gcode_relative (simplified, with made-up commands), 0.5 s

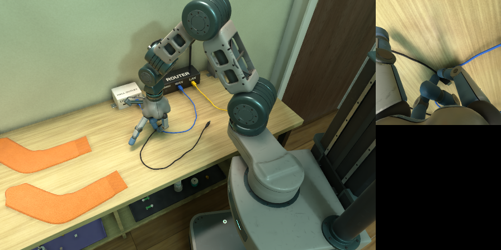R 367 -359 769, 0 0 -100, -78 -63 0, 84, tips 0 -126 135, 10 0 157, 0 -23 98, -9 0 157. Base. Camera 371 372 1551, -12 -68 -73, -99 14 2

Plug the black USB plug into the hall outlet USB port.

G91 G1 X0.1 Y-0.1 Z7.3 A0.0 B0.0 C0.0 S83.4
